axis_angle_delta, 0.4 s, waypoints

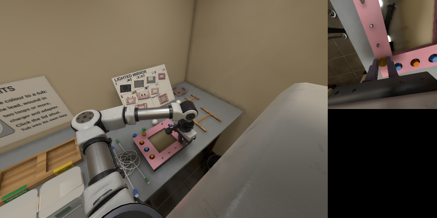R 445 -340 50, 0 -1 -100, 100 -6 0, 23. Base. Head -38 40. Camera 237 -52 573, 60 -47 -65, -62 -79 0

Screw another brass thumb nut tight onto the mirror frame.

position: 0.0 0.0 0.0; rotation: 0.00 0.00 1.00 24.8; gripper: 3.8
base: 0.0 0.0 0.0
